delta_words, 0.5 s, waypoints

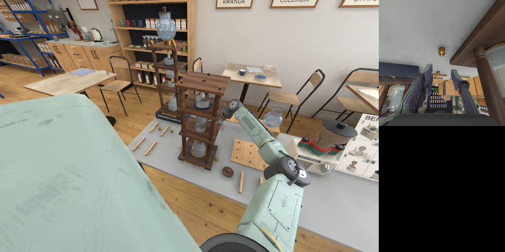R 69 537 577, -70 70 9, -13 0 -99, 42. Base. Head 48 42. Camera 615, 0 67 75, 100 0 0

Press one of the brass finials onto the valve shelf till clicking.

R down 16 tipaway 0 B500500500 E499500
